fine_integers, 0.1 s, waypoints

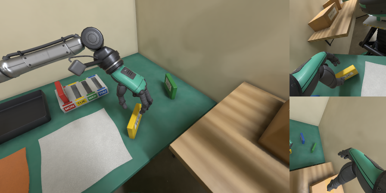R 356 -239 1312, 0 0 -100, 100 0 0, 96, tips 15 -12 123, 21 106 124, 4 106 125, -13 107 122, -28 104 102. L 390 74 971, -13 3 -99, 15 99 1, 45, tips 15 -17 124, 23 -77 125, 7 -77 125, -10 -40 66, -22 -39 60. Base. Head 6 38. Camera 148 8 1280, 69 8 -72, 10 -100 -1
35601,-23851,131163,-22226,-22187,-2,9600,1494,-1205,12306,2112,10566,12424,395,10633,12532,-1255,10670,12162,-2815,10437,10222,39004,7352,97076,-2215,-30043,-261,4536,1526,-1661,12410,2336,-7697,12530,652,-7696,12502,-1004,-3998,6580,-2155,-3905,5952,0,0,0,994,6614

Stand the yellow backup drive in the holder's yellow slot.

35610,-23791,131186,-22224,-22206,1,9600,1492,-1200,12307,2112,10562,12425,393,10631,12533,-1256,10666,12164,-2816,10434,10224,38921,7176,96391,-2299,-30029,-174,4470,1541,-1675,12411,2428,-7702,12529,648,-7699,12498,-1010,-4015,6580,-2087,-3900,5877,14,14,3,978,6584
